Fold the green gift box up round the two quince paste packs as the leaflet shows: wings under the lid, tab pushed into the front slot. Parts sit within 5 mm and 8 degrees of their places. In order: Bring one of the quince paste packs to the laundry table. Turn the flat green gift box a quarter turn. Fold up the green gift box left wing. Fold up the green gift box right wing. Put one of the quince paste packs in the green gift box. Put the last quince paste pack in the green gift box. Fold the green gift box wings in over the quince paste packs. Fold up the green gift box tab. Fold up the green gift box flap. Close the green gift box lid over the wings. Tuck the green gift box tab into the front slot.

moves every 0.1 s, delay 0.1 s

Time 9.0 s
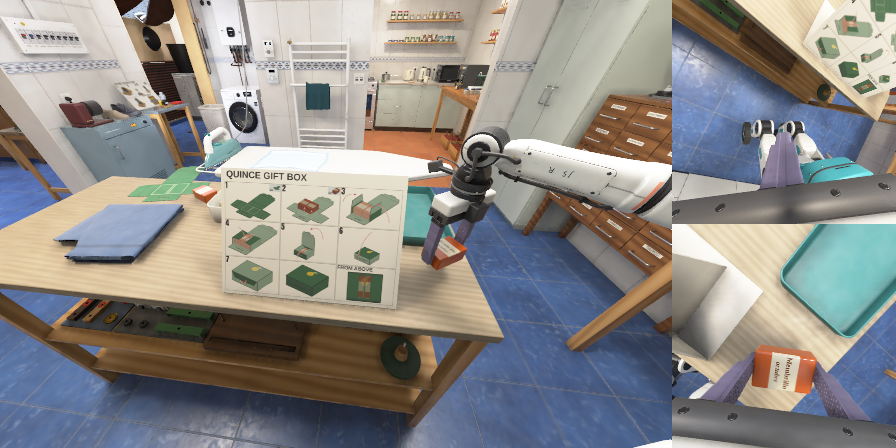C537 R565601348500600501591499542088e616537293 L416560264546588516571453553000e375517180

R478492445499508501500 L556476534493473459500
R476491446499510501500 L547469534489473458500
R474489448499511500500 L537464535486474458500
R471488451499513500500e497493504 L527463535482475457500
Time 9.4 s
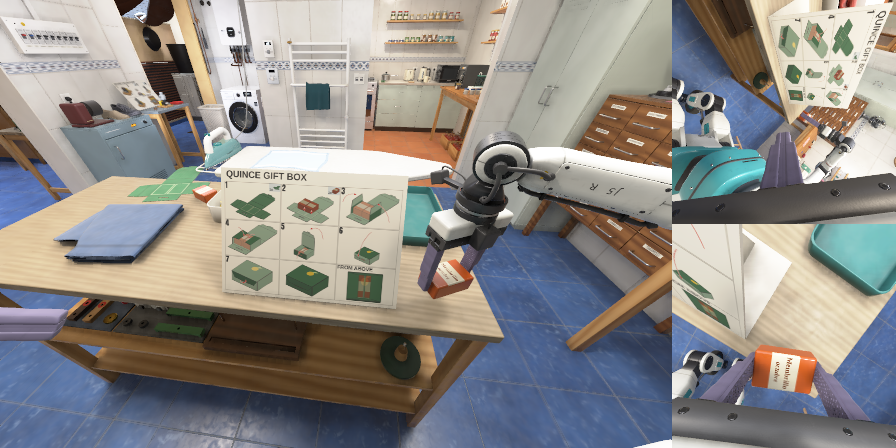C537 R555597324500600501596500529088e621537287 L439549279579551533508437578000e372524183

R468487454498514501500e489488511 L517463536479477457500
R466485466498516501500 L507465538477478457500
R463482486499519501500 L498468539475479457500
R470485499499516501500 L491474539473481457500
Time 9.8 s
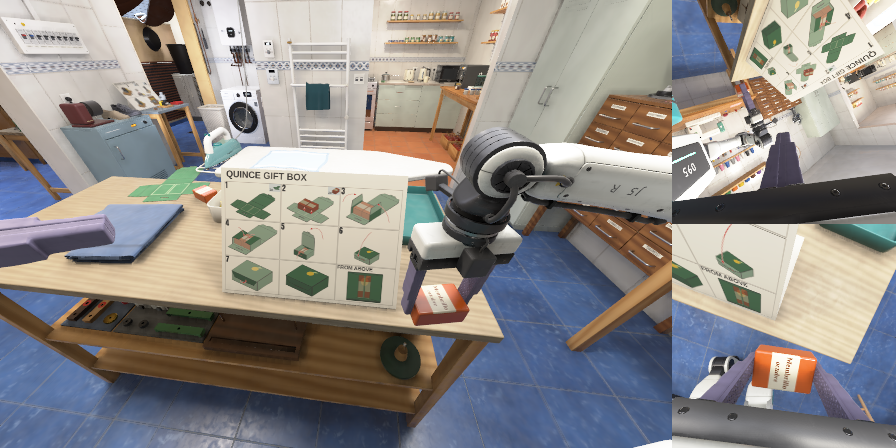C537 R542591307500600501600500506088e617533292 L445533294585510552450481584000e370530186

R485493501499508500500 L485481540471483457500
L481489540470484457500
R500499500500500501500 L479497538469485458500
L480503533472488463500
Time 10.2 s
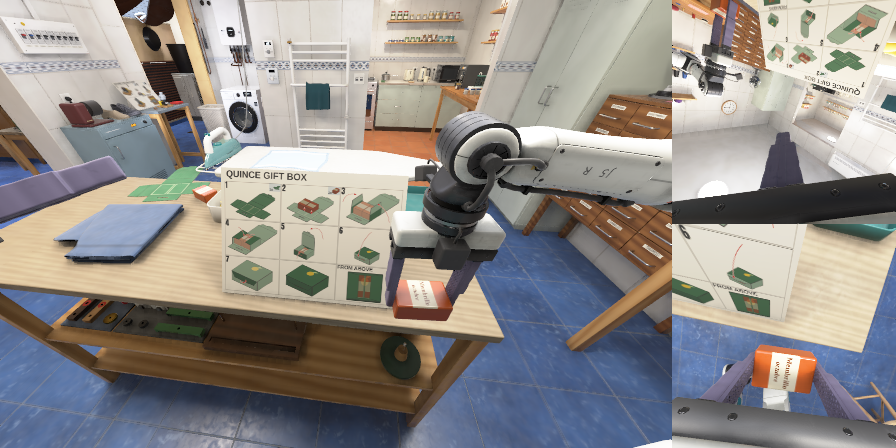C537 R536588308500600500600500495088e610530298 L438526311567488573442553562000e368538191

L484506524479491472500
L488509518483493478500
L490510516484493480500
L490510516484494481500
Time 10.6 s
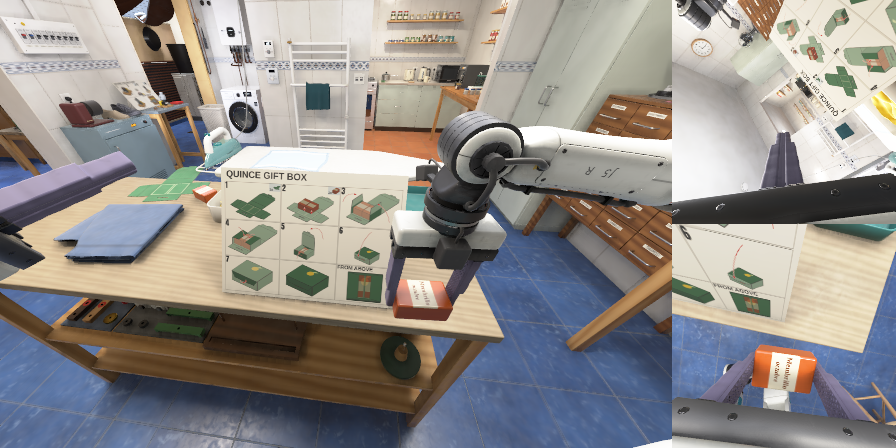C537 R536588308500600500600500495088e610530298 L432530321552488585467588533000e367545195

L491513515483494480500
L491517514482494479500
L492520513481494479500
L493526513477492475500
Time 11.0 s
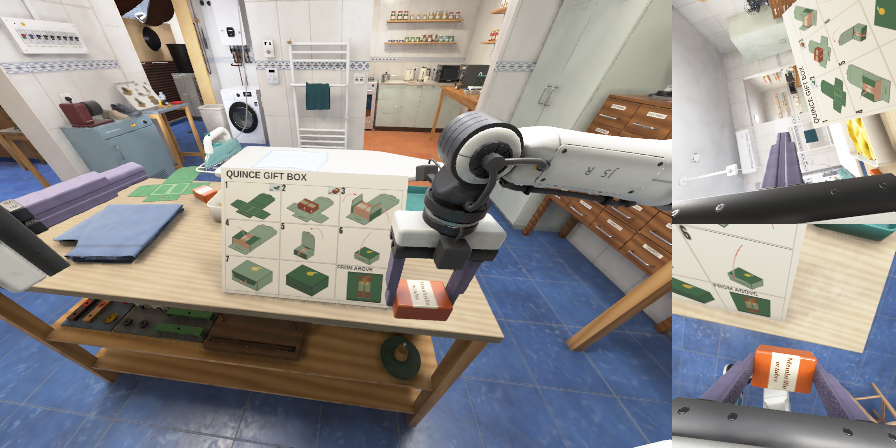C537 R536588308500600500600500495088e610530298 L428536328542497591496600506000e367544199

L495537514470490468500
L499545510465488465500
L504549504463486466500
L509549495461485468500e501503526
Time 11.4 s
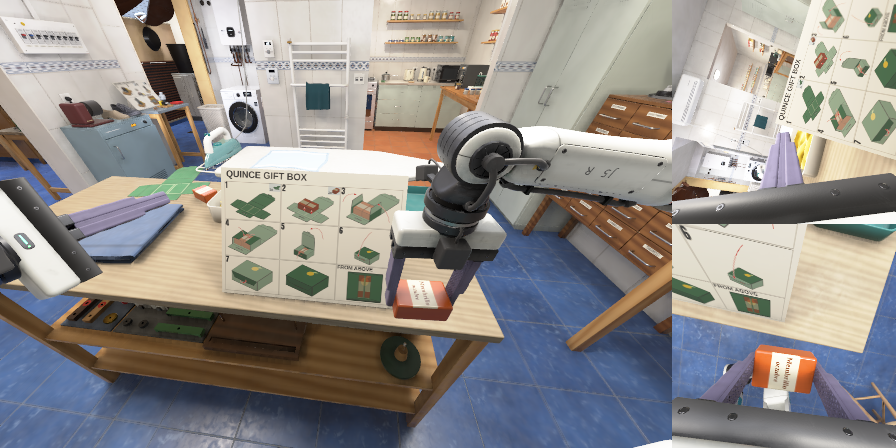C537 R536588308500600500600500495088e610530298 L427553333531523592545582465000e367547206

L511549487460484471500
L512546477459482475500
L513543467457480479500
L511535456456478485500
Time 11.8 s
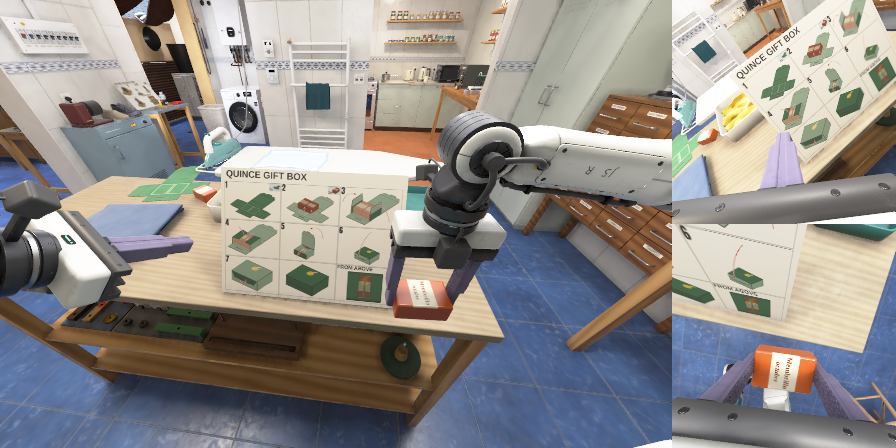C537 R536588308500600500600500495088e610530298 L432574325527563573582524448000e367548217

L506527446456476492500
L498515439458474499500e509483534
L490503434460473505500e509475530
Re500499500 L486494440466476509500e508477523
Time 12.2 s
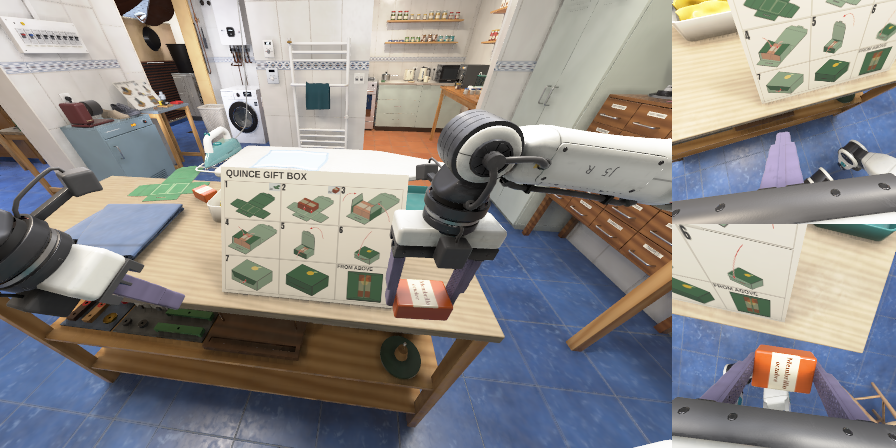C537 R536587308500600500600500495088e610529298 L433583301515594529598490481000e370545231

L486490454476482510500e507478516
L489492472486489508500e504480507
L495496489e502491503
Le501500502
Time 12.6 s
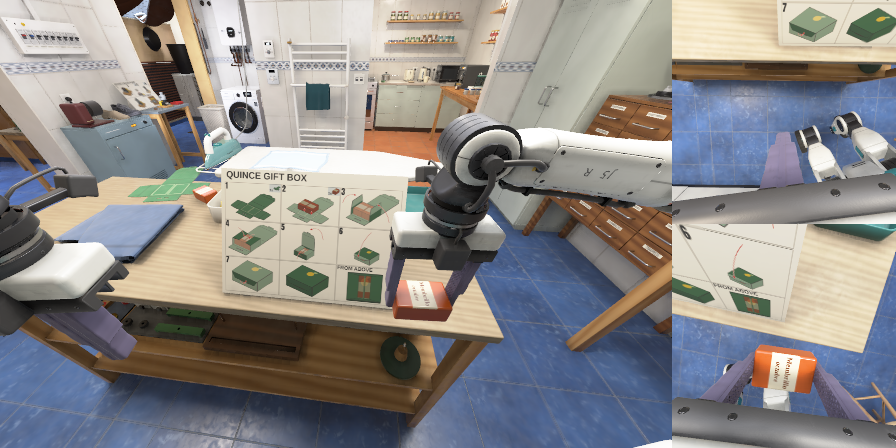C537 R536588308500600500600500495088e610530298 L429581283500600501600500506000e372535238

L500500501499500500500
hold
hold
B500500502
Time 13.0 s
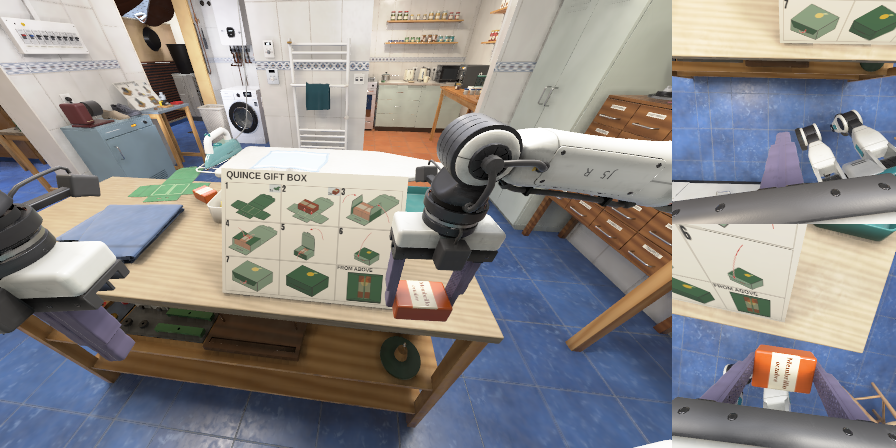C537 R536588308500600500600500495088e610530298 L429581283500600500600500506000e373536238

B501500508
B502500515
B502500523
L499500500 B503500531
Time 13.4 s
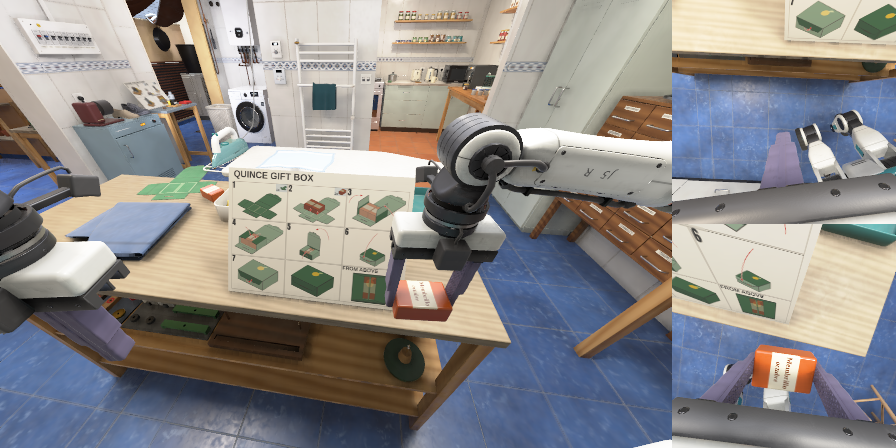C537 R536588308500600500600500495088e611530297 L429581284500600500600500506000e373536240

R499499500 L499500499 B503500538
B504500544
B505500550
B506500556
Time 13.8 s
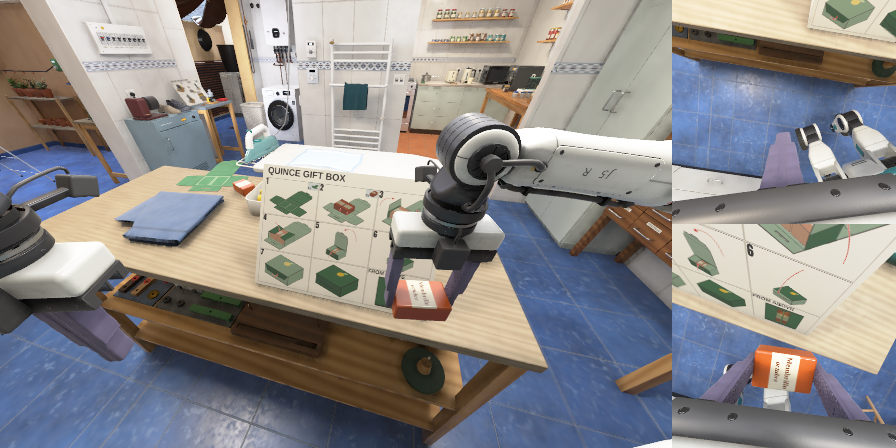C537 R536588308500600500600500495088e610530298 L428581283500600500600500506000e373536238

B506501562
B506501567
L499500499 B506501571
B507500574
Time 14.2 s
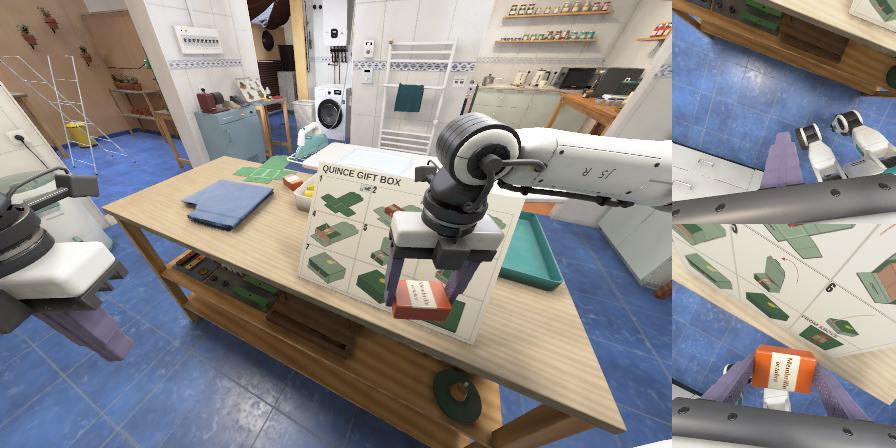C537 R536588308500600500600500495088e612530295 L428581283500600500600500506000e374536242

B507500576
R499500500 B507500579
B508501581
B508501581
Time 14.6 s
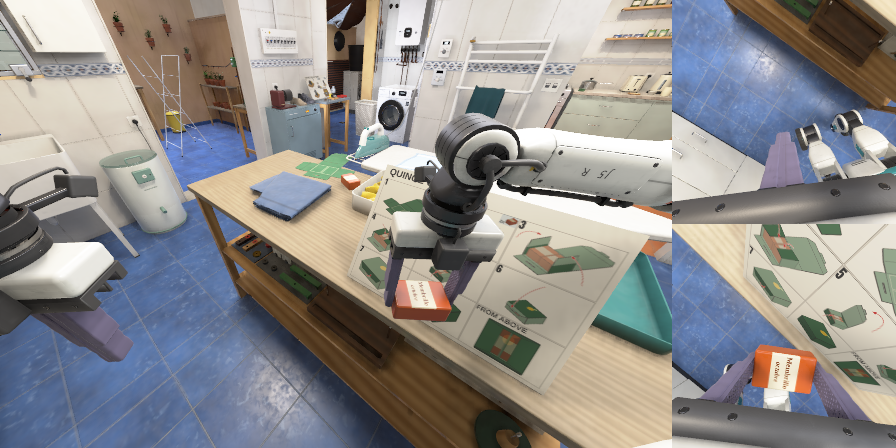C537 R535589308500600500600500495088e612530294 L428581283500600500600500506000e374536242

B508501581
B507500581
B507500579
B507501577
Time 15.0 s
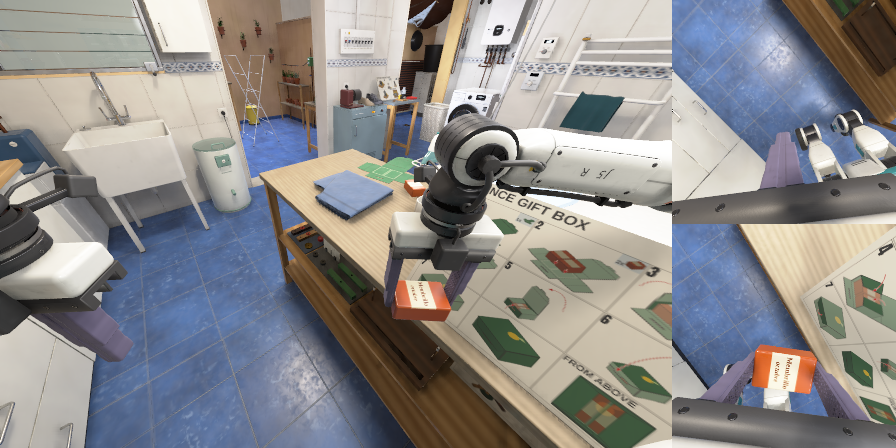C537 R535589308500600500600500495088e612530295 L428581283500600500600500506000e374536242

B507501574
B507500570
B506500566
R501499500 B506500561
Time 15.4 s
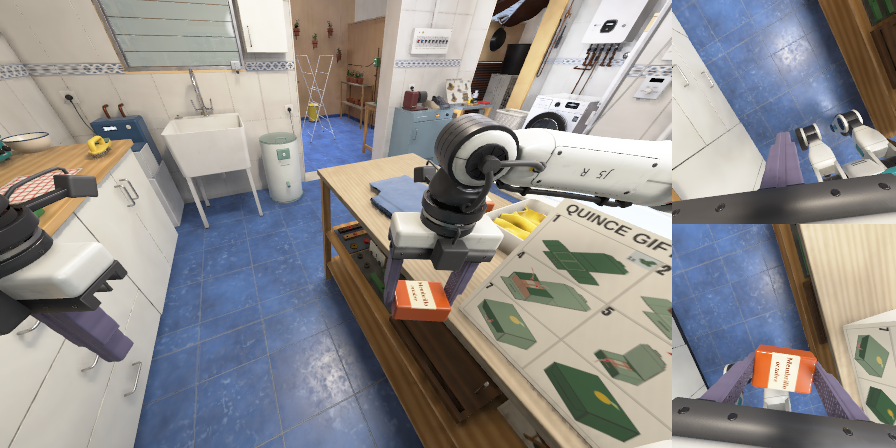C537 R535589308500600500600500495088e612530295 L428581283500600500600500506000e373536241

B505500556
B505501550
B504501544
L500500500 B503500537
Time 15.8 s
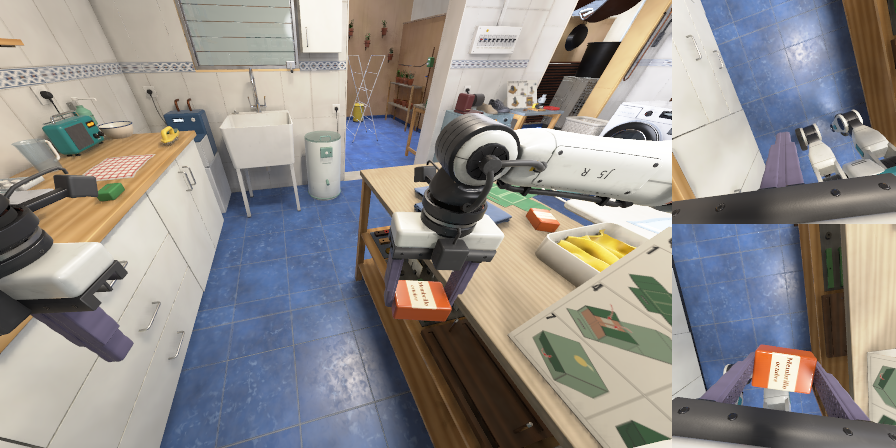C537 R536588308500600500600500495088e611530296 L428581283500600500600500506000e373536240

B503500530
L501500500 B502500523
R501499500 B501500515
L501500501 B501500507
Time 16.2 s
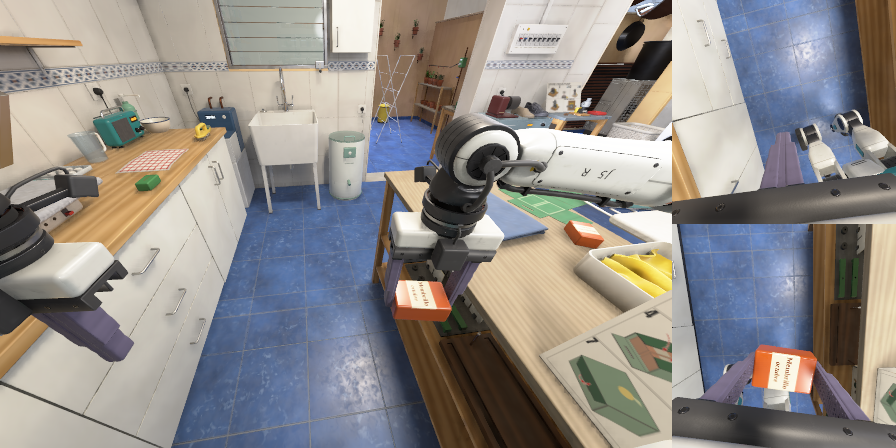C537 R536588308500600500600500495088e610530297 L428581283500600500600500506000e373536239

hold
hold
hold
hold
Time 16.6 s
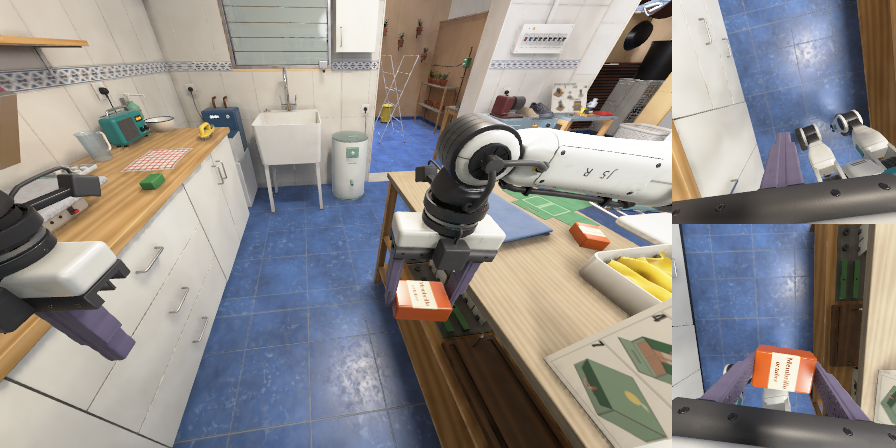C537 R536588308500600500600500495088e610530298 L429581284500600500600500506000e373536239

B501500500
B504500499
B509500499
B513500498
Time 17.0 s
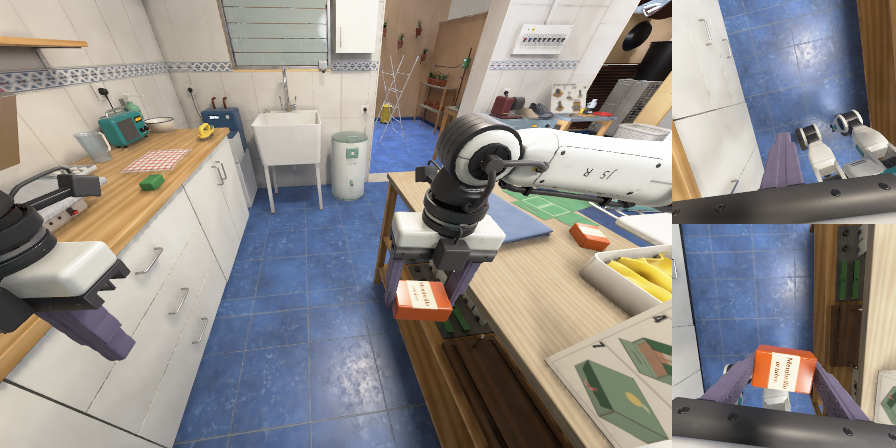C537 R536588308500600500600500495088e610530298 L429581284500600500600500506000e373536238

B517500497
B521500497
B525500497
B529500496
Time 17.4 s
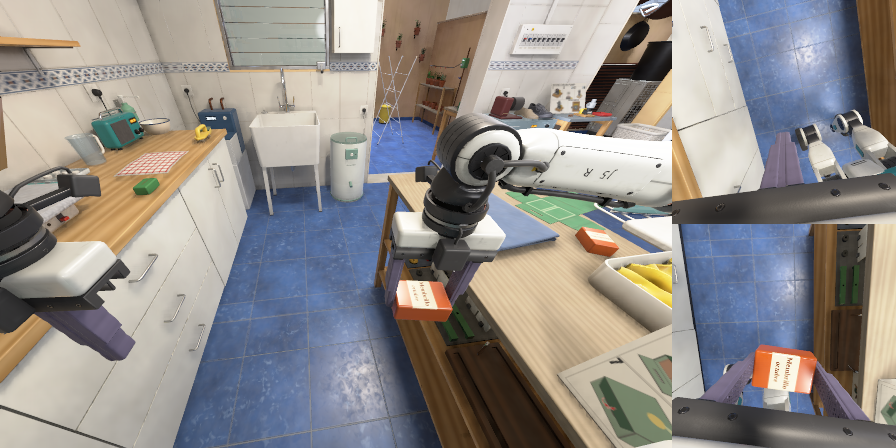C537 R536588308500600500600500495088e610530297 L429581284500600500600500506000e373536237

B533500495
B536500494
B539499493
B543499493
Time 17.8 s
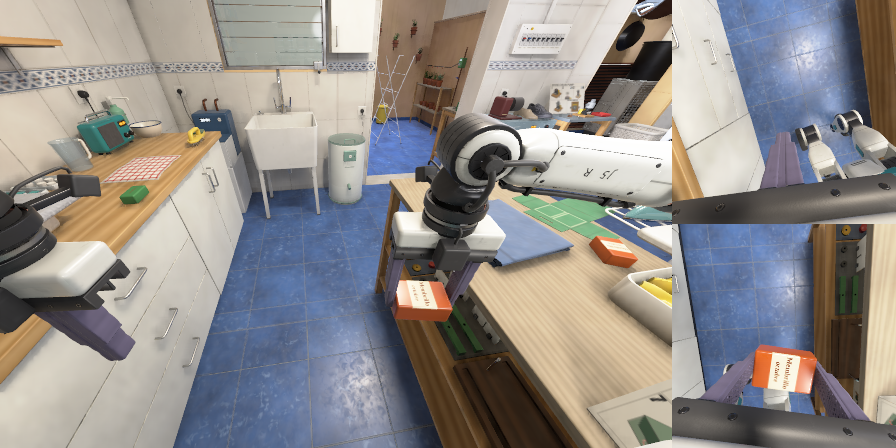C537 R536588308500600500600500495088e610530296 L429581284500600500600500506000e373536236

B547500493
B550500493
B553500492
B556500491
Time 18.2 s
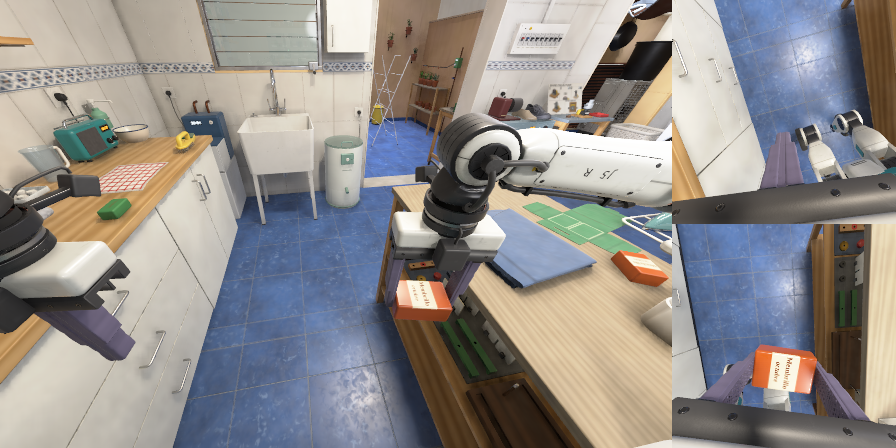C537 R536588308500600500600500495088e610530298 L429581284500600500600500506000e373536239

B558499491
B561499491
B563499490
B565500489
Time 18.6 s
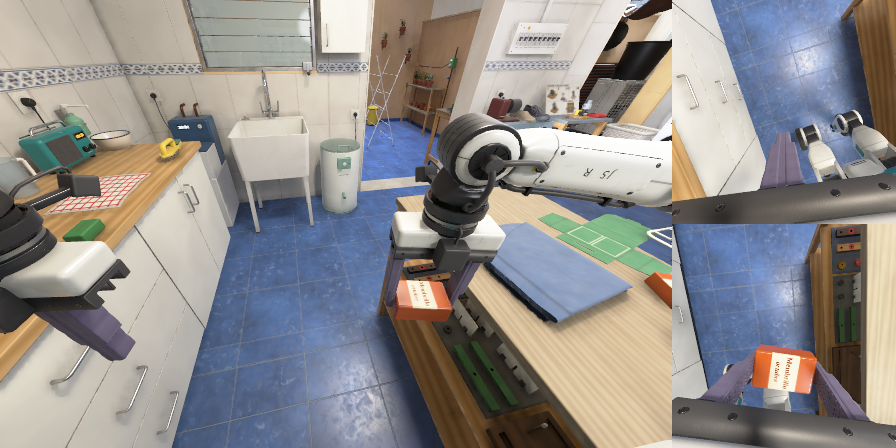C537 R536588308500600500600500495088e610530298 L429581284500600500600500506000e373536239

B567500489
B569499490
B570499490
B571499489
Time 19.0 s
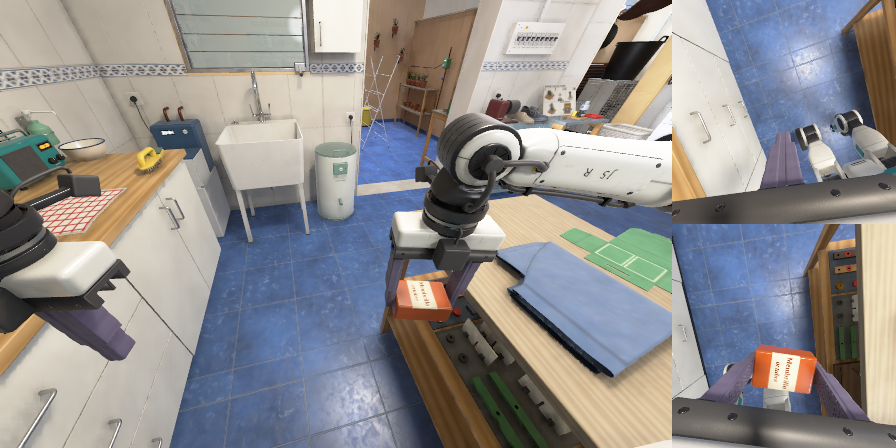C537 R536588308500600500600500495088e611530294 L429581284500600500600500506000e374536234

B572499488
B573499488
B574499489
B574500489
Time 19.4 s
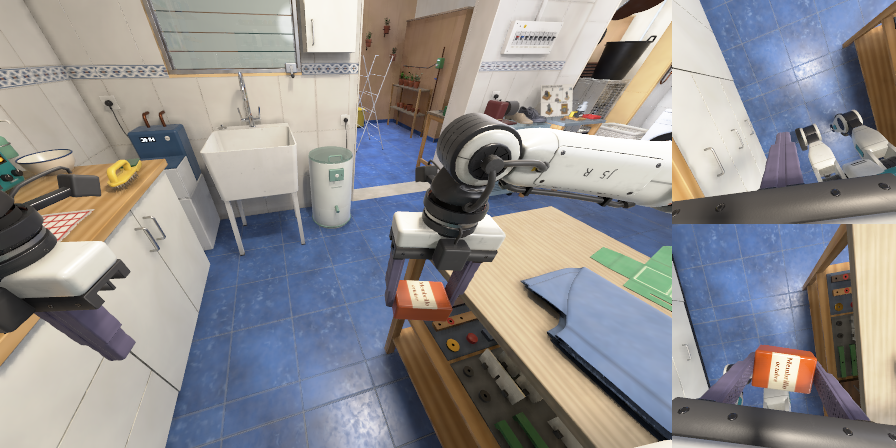C537 R536588308500600500600500495088e611530294 L429581284500600500600500506000e374536234

B574500489
B574499488
B573499488
B572499489
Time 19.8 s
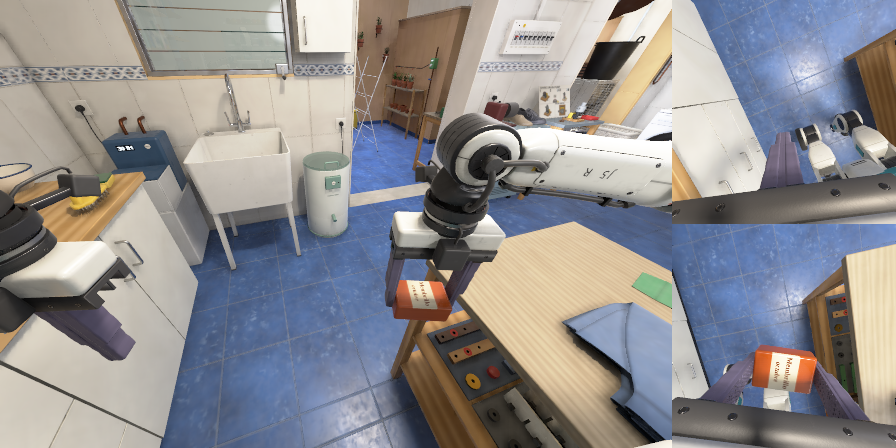C537 R536588308500600500600500495088e611530294 L429581284500600500600500506000e374536234

B571499489
B571499489
B569500489
B568500490
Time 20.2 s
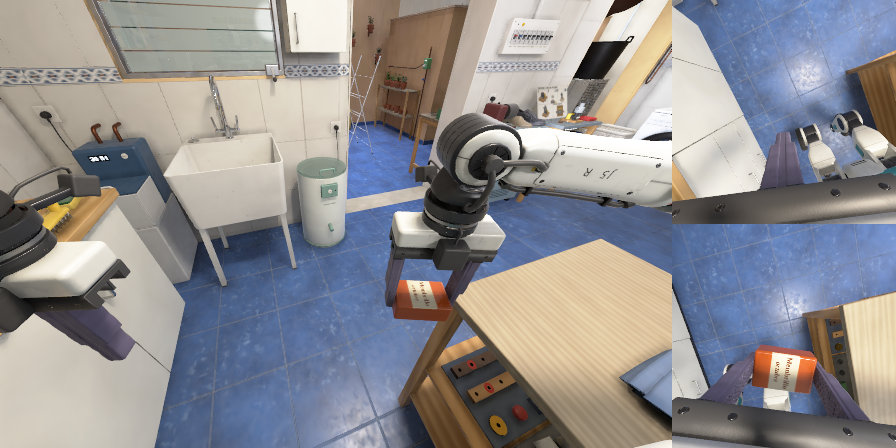C537 R536588308500600500600500495088e611530294 L429581284500600500600500506000e374536234

B566499490
B564499490
B561499490
B559500491
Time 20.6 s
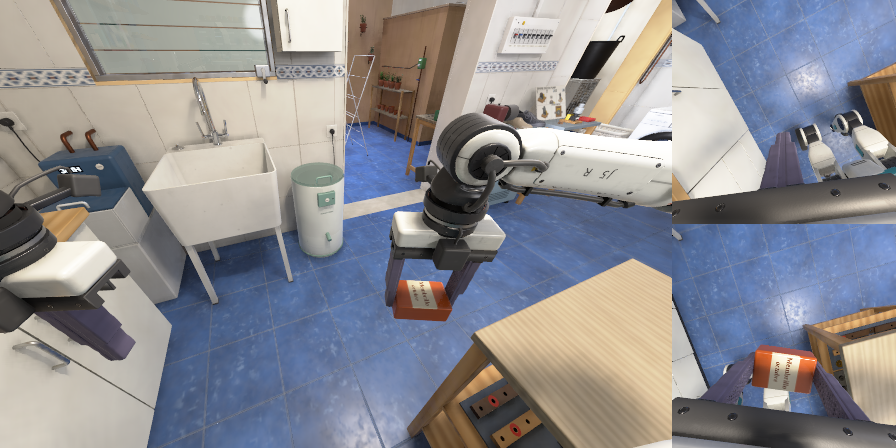C537 R536588308500600500600500495088e610530295 L429581284500600500600500506000e374536235

B556500491
B553500492
B550499492
B548499493
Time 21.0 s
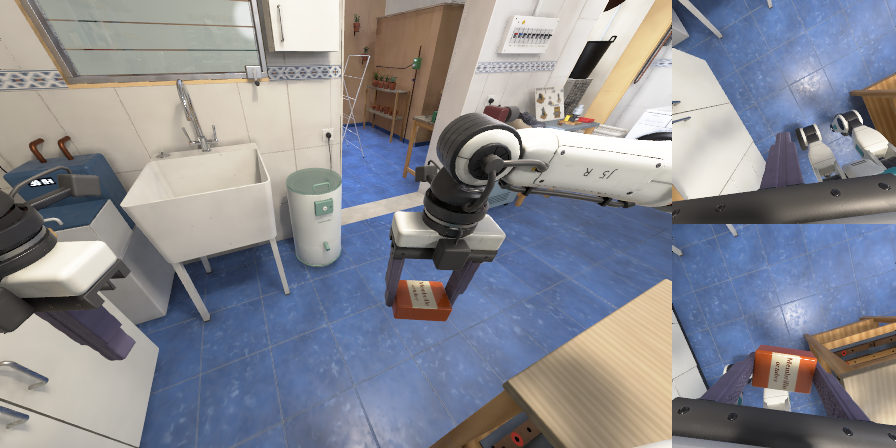C537 R536588308500600500600500495088e610530295 L429581284500600500600500506000e374536235

B545500493
B541500494
B537500494
B533500495
